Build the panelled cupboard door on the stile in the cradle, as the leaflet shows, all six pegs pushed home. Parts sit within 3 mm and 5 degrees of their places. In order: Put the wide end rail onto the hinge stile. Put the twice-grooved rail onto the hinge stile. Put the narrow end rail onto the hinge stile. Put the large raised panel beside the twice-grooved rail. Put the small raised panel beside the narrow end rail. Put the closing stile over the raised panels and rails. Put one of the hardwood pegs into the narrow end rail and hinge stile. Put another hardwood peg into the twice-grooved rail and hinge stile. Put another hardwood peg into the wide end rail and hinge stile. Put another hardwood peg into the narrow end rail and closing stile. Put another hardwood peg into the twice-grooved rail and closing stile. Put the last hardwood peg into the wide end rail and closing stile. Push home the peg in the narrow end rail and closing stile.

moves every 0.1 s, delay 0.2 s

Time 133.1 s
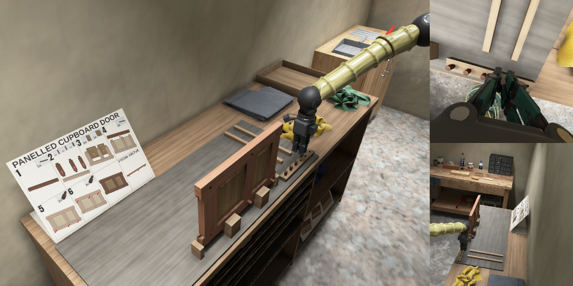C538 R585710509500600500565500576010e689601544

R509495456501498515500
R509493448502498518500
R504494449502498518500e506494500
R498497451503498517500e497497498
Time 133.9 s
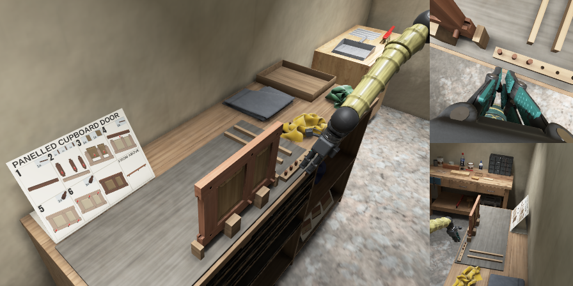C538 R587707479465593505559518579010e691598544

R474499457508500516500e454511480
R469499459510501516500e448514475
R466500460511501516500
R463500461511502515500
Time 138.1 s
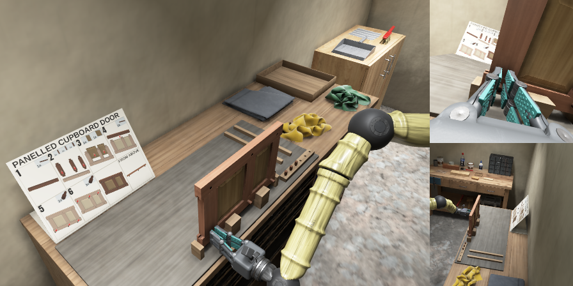C538 R502710400424501565565500576010e607632433

R498499502500500501500e499501501
R498499502e500499499
Re500499499
hold
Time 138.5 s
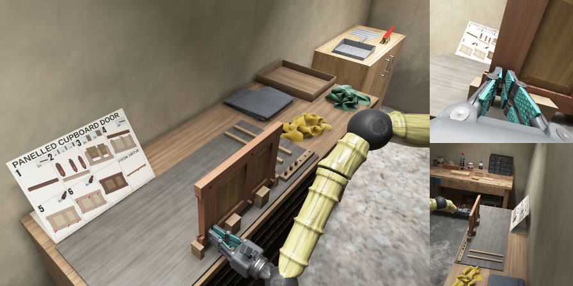C538 R502710401424501565565500576010e607634435

hold
R499499502501500500517
hold
R499499502500500501500
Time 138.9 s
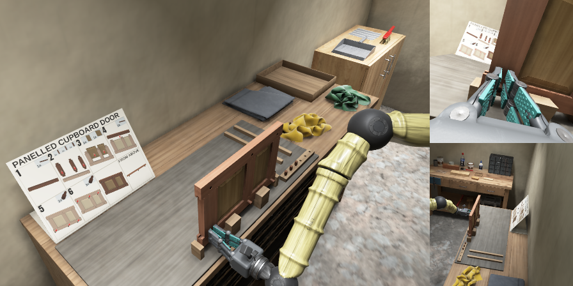C538 R502710401424501565565500576010e607633434

hold
hold
hold
R513501491500500499500
R527501485499500498500
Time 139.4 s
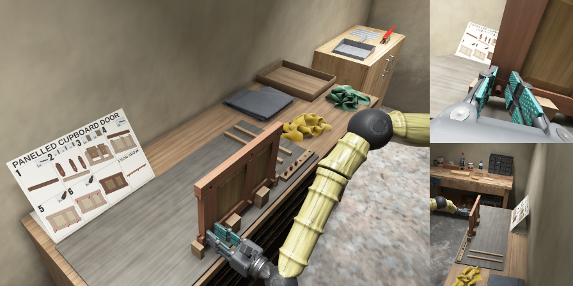C538 R502709401424500565565501576027e607633434

R535500494495499496500e502486519
R537500512492498493500
R537500528490498490500
R537499533488498489500e511459543
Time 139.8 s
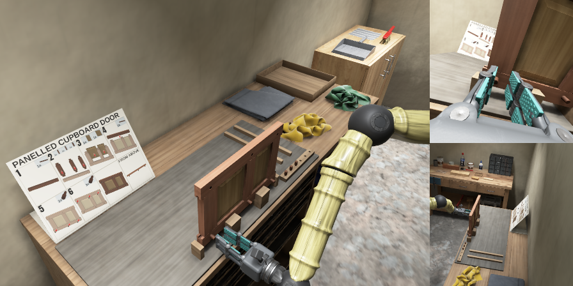C538 R509710398424503565565500576028e607629437

R537500534488498489500e515459545
R538499535488499488500e519468553
R538499538487499487500e524476561
R537497539487499487500e529477564
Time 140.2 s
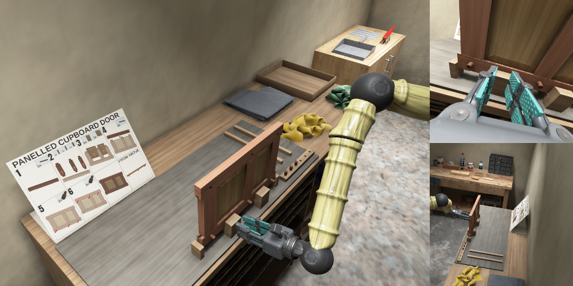C538 R526709411423526559561504579028e612614457

R537495537487499487500e533479563
R536495535486499487500e537481561
R536495537486499487500e542482561
R535495538487499487500e545484559
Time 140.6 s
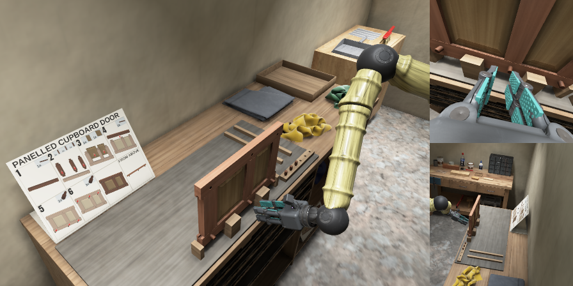C538 R542708427429549550561507579028e623605483

R533495538487499486500e547486555
R531496539487499486500e549488551
R529497541488499486500e550491547
R527498543488499485500e549493541
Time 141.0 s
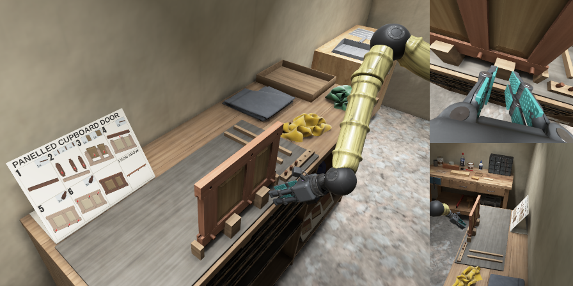C538 R556706443440570537561510579028e642598508

R524500544489500484500e546495536
R521500545489500484500e543498531
R517501546490500484500e538502527
R515502548490500484500e533504522
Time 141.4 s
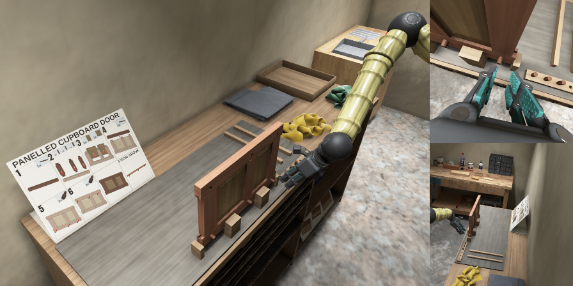C538 R566705459454585525562510578028e662595526

R514503549491501484500e528509519
R513503549491501484500e523513517
R512504547492500484500e517515514
R511506544492500485500e511514510
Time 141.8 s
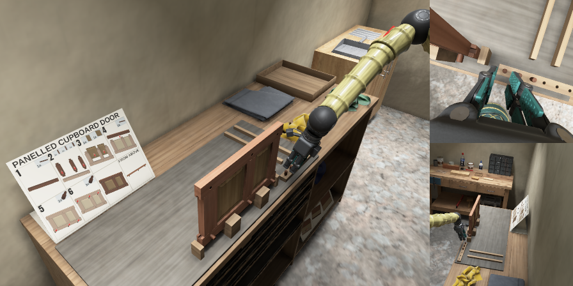C538 R574706482478597511564506576028e677597536

R508509530495500490500e505512506
R504509515498500495500
R501507505
R500504501500500499500
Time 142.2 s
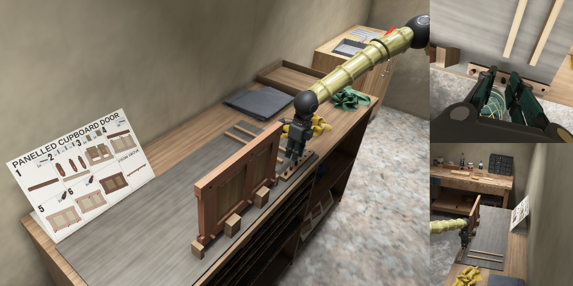C538 R578708499497600501565502576028e682603541

R500502499
R500501499
hold
hold
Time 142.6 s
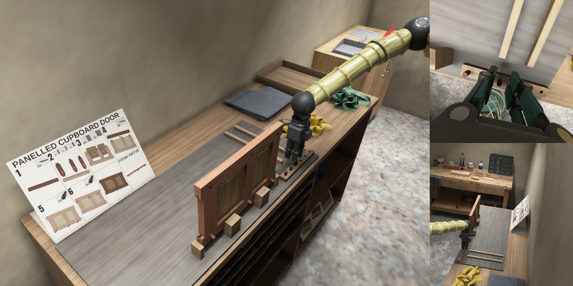C538 R579711502500600500565501576028e682604541

hold
R501506500
R501512500
R501516499
R501514499e497507500
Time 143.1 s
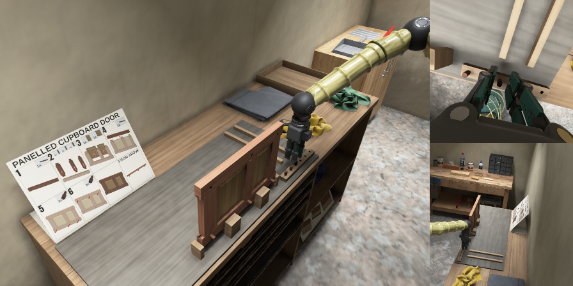C538 R579712502499600500565501576028e681604541

R501508499e499506501
hold
R500499499501500500500
R500500499501500500472
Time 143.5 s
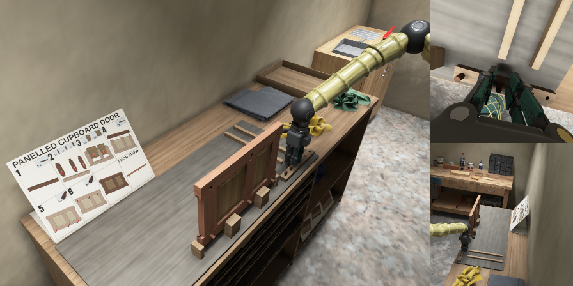C538 R579718502500600500565501576028e680607541

hold
hold
hold
R500499500
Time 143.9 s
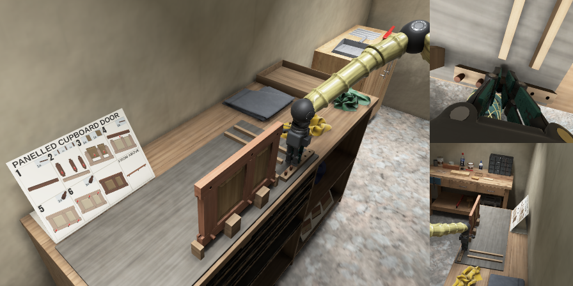C538 R579718501500600500565500576011e680607541

R500492500
R500484499
R500480499
R500482499e505495501
